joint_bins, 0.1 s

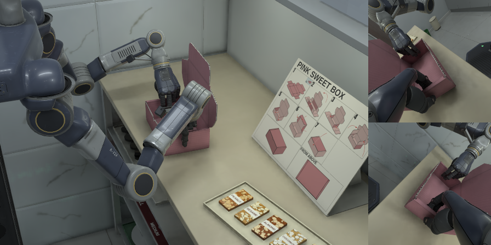R joints 6 40 -36 81 50 -92 -54, 479 8 42, 6 -8 -100, -2 100 -8, 3, tips 16 37 123, 24 55 125, 5 55 122, -11 43 56, -22 42 51. L joints 44 44 -45 79 67 -103 -77, 483 230 41, 4 4 -100, 0 100 4, 5, tips 15 -35 123, 24 -55 125, 6 -56 124, -10 -43 55, -22 -41 51. Torso joints 603. Base. Camera 45 -1293 984, 27 80 -54, 95 -32 0

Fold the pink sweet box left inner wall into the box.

128 128 128 128 128 128 128 8 127 121 130 129 133 130 128 131 129 128 128 128 128 128 128 127 128 128 126 129 128 128 18 128 131 128 128 126 129 128 126 128 128 128 128 128 128 128 128 128 128 128
